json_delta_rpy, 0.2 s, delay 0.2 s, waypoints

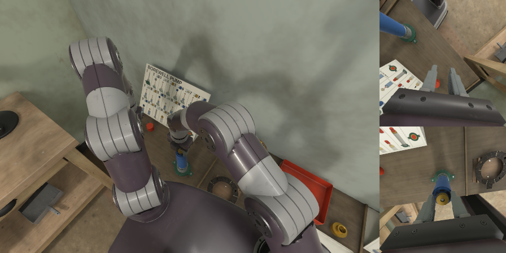R 308 208 224, 0 0 -100, -17 -99 0, 39. L 307 437 247, -14 -7 -99, -42 91 -1, 29. Base. Head 24 56. Camera 7 33 928, 51 23 -83, 41 -91 0

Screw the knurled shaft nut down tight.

{"right": {"position": {"x": 0.2, "y": 0.7, "z": -0.5}, "rotation": {"roll": -0.1, "pitch": 0.2, "yaw": 45.1}}, "left": {"position": {"x": 0.0, "y": -0.1, "z": 0.1}, "rotation": {"roll": 0.2, "pitch": 0.3, "yaw": 0.4}}, "base": {"forward": 0.2, "left": -0.1, "turn_left": 0.0}, "head": {"pan": -0.3, "tilt": 0.0}}
